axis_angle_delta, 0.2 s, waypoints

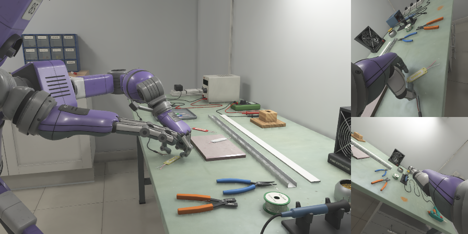R 650 -33 909, 27 26 -93, 68 63 37, 28, tips 55 104 74, 26 140 101, 5 153 102, -18 144 97. L 504 356 767, 0 1 -100, -100 2 0, 20, tips 17 -22 106, 17 -71 108, 6 -44 74, -10 -40 66. Camera 964 -345 1111, -53 81 -25, 84 55 -1

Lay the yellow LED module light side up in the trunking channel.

right position: 0.0 0.0 0.0; gripper: 2.8; thumb: 0.0 0.0 0.0; index: 0.0 0.3 -0.3; middle: 0.0 0.0 0.0; ring: 0.0 0.0 0.0
left position: 0.0 0.0 -0.4; gripper: 2.1; thumb: 0.0 0.0 0.0; index: 0.0 0.0 0.0; middle: 0.0 0.0 0.0; ring: 0.0 0.0 0.0
